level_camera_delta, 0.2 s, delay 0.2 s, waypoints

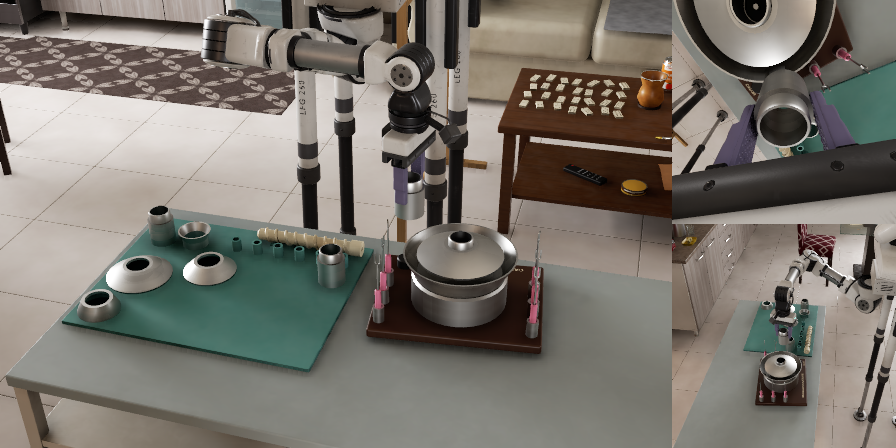R 98 790 1381, 0 100 1, -50 1 -87, 51. Base. Camera 1024, -2 53 85, 100 4 0

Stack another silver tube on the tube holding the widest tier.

R580510470499500499490 B500500500
